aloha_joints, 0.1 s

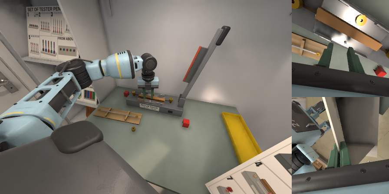R joints 155 65 -110 107 -40 107 -8, 353 -311 281, -41 28 -87, 72 -49 -50, 3. L joints 117 50 -89 88 92 -92 -107, 556 319 110, 0 -2 -100, 57 -82 2, 33. Torso joints 424. Base. Head 37 39. Camera 174 51 483, 62 46 -63, 60 -80 0
[2.035, 0.875, -1.553, 1.542, 1.599, -1.599, -1.864, 0.30, 2.697, 1.139, -1.926, 1.865, -0.696, 1.868, -0.138, 0.02, 0.424, 0.000, 0.000, 0.000, 0.641, 0.681]

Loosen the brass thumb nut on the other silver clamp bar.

[2.046, 0.769, -1.547, 1.315, 1.587, -1.615, -2.322, 0.30, 2.696, 1.138, -1.926, 1.861, -0.691, 1.871, -0.139, 0.00, 0.424, 0.000, 0.000, 0.000, 0.640, 0.680]
